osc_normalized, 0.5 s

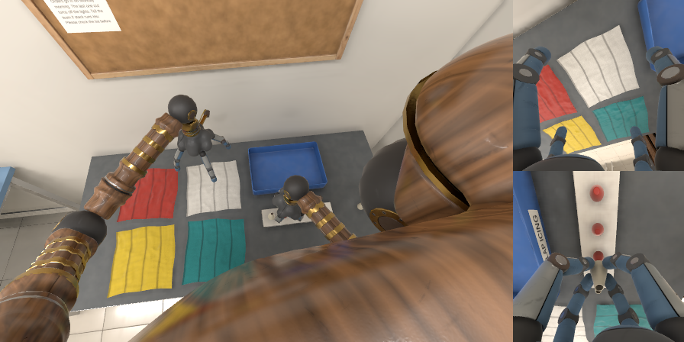R 262 -266 912, 0 -1 -100, -39 92 -1, 26, tips 0 -23 179, 24 -1 179, 0 23 180, -22 0 179. L 586 -45 1067, 0 0 -100, 0 -100 0, 195, tips 0 110 179, 110 0 179, 0 -110 179, -110 0 179. Base. Head -28 64. Camera 89 -30 1860, 39 -20 -90, -46 -89 0

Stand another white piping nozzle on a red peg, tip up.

[0.002, 0.002, -0.044, 0.000, 0.000, 0.000, 0.88, 0.000, 0.000, 0.000, 0.000, 0.000, 0.000, 0.000, 0.000, 0.000, 0.000, 0.000, 0.000, 0.000, 0.000, 0.000, 0.000, 0.000, 0.000, -1.00, 0.000, 0.000, 0.000, 0.000, 0.000, 0.000, 0.000, 0.000, 0.000, 0.000, 0.000, 0.000, 0.000, 0.000, 0.000, 0.000, 0.000]
